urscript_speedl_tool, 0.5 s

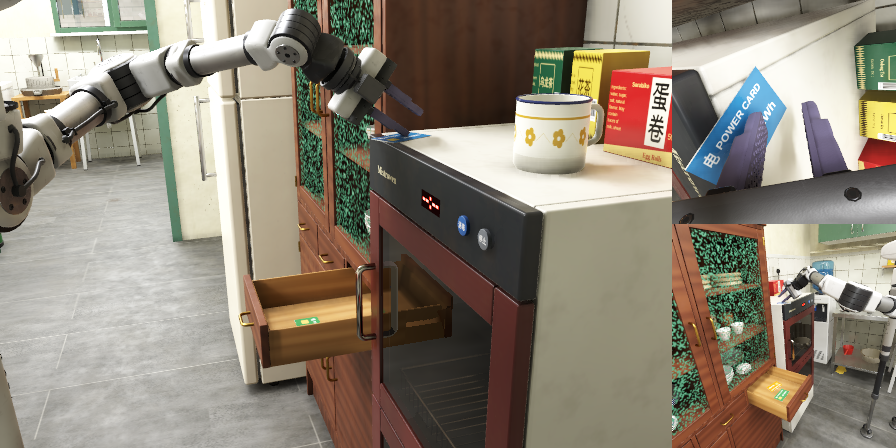R 112 152 978, 78 59 22, 57 -81 16, 29. Camera 641, -1 32 95, 100 3 0

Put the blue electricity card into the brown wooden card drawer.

speedl(in_tool([-0.009, -0.032, -0.097, -0.30, 0.11, -0.05]), a=5)
rq_move(182)
